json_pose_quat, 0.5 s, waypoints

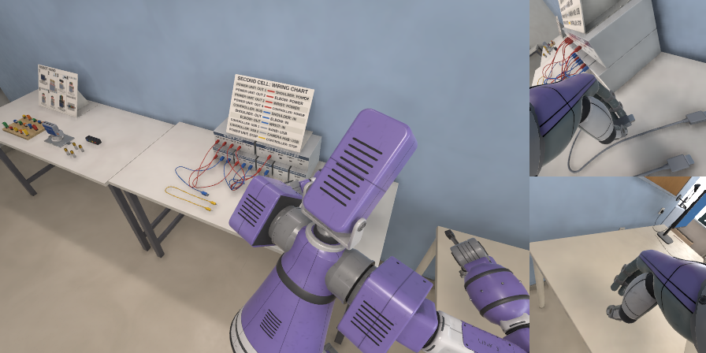R 467 -307 192, 7 6 -100, 78 -62 2, 25, tips 15 27 124, 24 67 125, 7 66 125, -10 41 66. L 563 295 83, 11 3 -99, 7 -100 -2, 12, tips 15 -32 124, 23 -59 125, 7 -59 125, -10 -42 56. Base. Camera -326 -223 1113, 48 54 -69, 73 -69 -3
{"right": {"position": [0.467, -0.307, 0.192], "rotation": [0.011, -0.899, -0.435, -0.046], "gripper": 0.025, "thumb": [0.015, 0.027, 0.124], "index": [0.024, 0.067, 0.125], "middle": [0.007, 0.066, 0.125], "ring": [-0.010, 0.041, 0.066]}, "left": {"position": [0.563, 0.295, 0.083], "rotation": [0.012, -0.998, -0.037, -0.055], "gripper": 0.012, "thumb": [0.015, -0.032, 0.124], "index": [0.023, -0.059, 0.125], "middle": [0.007, -0.059, 0.125], "ring": [-0.010, -0.042, 0.056]}, "base": [0.000, 0.000, 0.000]}

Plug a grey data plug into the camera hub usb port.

{"right": {"gripper": 0.026, "thumb": [0.015, 0.026, 0.124], "index": [0.024, 0.066, 0.125]}, "left": {"position": [0.494, 0.412, 0.113], "rotation": [0.013, -0.995, -0.087, -0.052], "gripper": 0.000, "thumb": [0.018, -0.052, 0.117], "index": [0.022, -0.049, 0.122], "middle": [0.005, -0.050, 0.121], "ring": [-0.010, -0.042, 0.057]}}
